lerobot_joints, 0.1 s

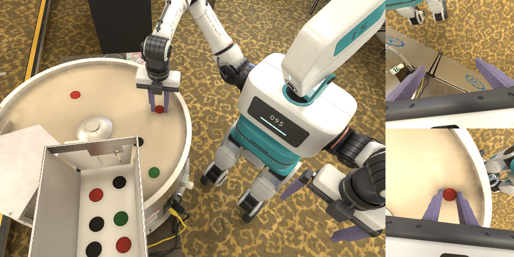R joints -2 130 19 113 133 -86 -10, 345 -337 274, 0 0 -100, -63 77 0, 34. L joints 149 39 -110 91 -44 109 -128, 368 209 399, 0 0 -100, 0 100 0, 128. Torso joints 370. Base. Camera 695 54 975, -45 -30 -84, -67 74 9
{"right_j1.pos": -2.1, "right_j2.pos": 130.2, "right_j3.pos": 18.7, "right_j4.pos": 113.5, "right_j5.pos": 132.7, "right_j6.pos": -86.2, "right_j7.pos": -9.5, "right_grip.pos": 26, "left_j1.pos": 149.2, "left_j2.pos": 38.9, "left_j3.pos": -109.7, "left_j4.pos": 91.4, "left_j5.pos": -44.5, "left_j6.pos": 108.6, "left_j7.pos": -128.0, "left_grip.pos": 100, "t1.pos": 369.7, "forward.pos": 0.0, "left.pos": 0.0, "turn_left.pos": 0.0}

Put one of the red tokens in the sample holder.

{"right_j1.pos": 0.2, "right_j2.pos": 130.2, "right_j3.pos": 18.7, "right_j4.pos": 111.6, "right_j5.pos": 133.8, "right_j6.pos": -89.4, "right_j7.pos": -10.0, "right_grip.pos": 22, "left_j1.pos": 149.2, "left_j2.pos": 38.9, "left_j3.pos": -109.7, "left_j4.pos": 91.4, "left_j5.pos": -44.4, "left_j6.pos": 108.6, "left_j7.pos": -127.9, "left_grip.pos": 100, "t1.pos": 369.7, "forward.pos": -0.2, "left.pos": 0.0, "turn_left.pos": 0.0}
